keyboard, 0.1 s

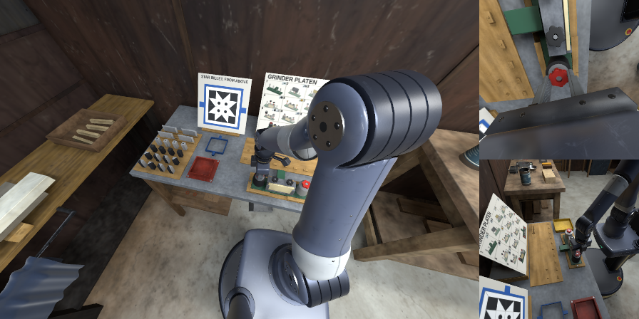R 89 605 359, 0 100 0, -7 0 -100, 33. Base. Camera 703, 0 81 59, 100 0 0

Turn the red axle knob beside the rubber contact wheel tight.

> e11 x6
